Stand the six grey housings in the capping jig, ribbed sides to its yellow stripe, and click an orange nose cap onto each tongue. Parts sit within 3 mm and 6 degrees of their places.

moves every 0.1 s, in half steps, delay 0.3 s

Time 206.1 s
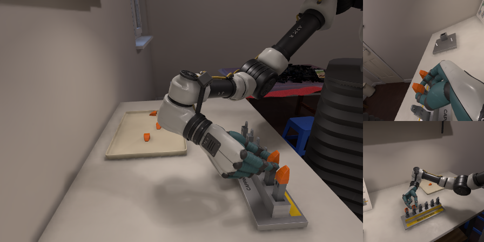C526 R541564337591540503502501400007t516531624i515561625m507546563r490543555l478542550e557543411

Rt500511497i502490497
Rt500504499i501497499
Rt500499500i500501500
Rt500497500i500503500
Rt500497500
hold
Ri499502500m500499503r500498502l501498502
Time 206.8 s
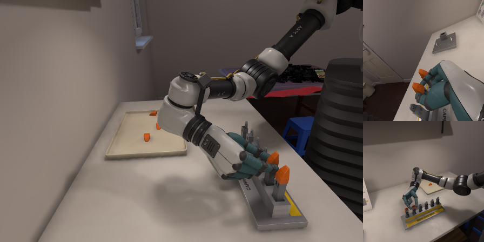C526 R541565337591540503502501400010t516530624i516563625m507546563r490543555l478542550e557543411

Rt499499500m500499506r500499503l500499503
Rr500498507l501498506
Rr500500505l500499503
Rm499498504r500499503l501498503
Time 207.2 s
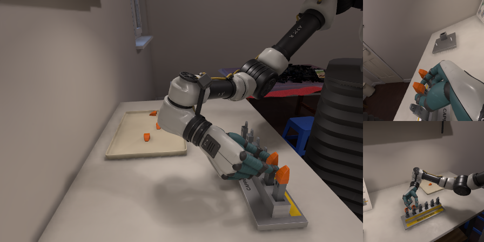C526 R541565337591540503502501400013t516528624i515566625m507545565r490542557l478541551e557543411

Rm499499504r500500502l501499503
R502494500t500498500i500502500m500499504
R500488500r500500502l500500502
R498480500m500500502r500500502
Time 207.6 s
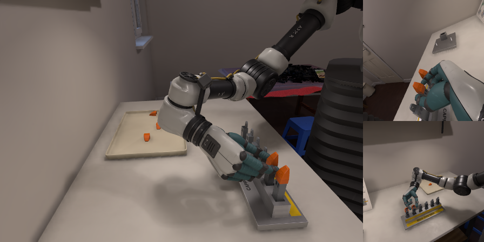C526 R541565337591540503502501400013t515527624i515567625m506543570r490541562l479539556e557543411

R496470500m500501501l500500501
R492458502502502500500r500499502
R484446505506502500500
R471454519518510499500
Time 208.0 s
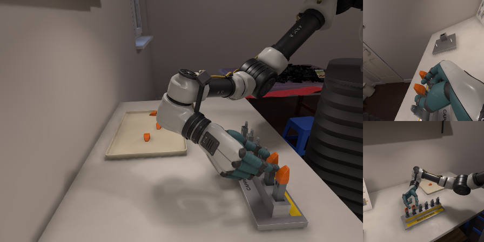C526 R540563337591540503502501400016t515525624i515569625m506543573r490541565l479539559e556542411

R449470540536522497500
R436494560552534492500
R428510574562542490500
R431524580566544490500
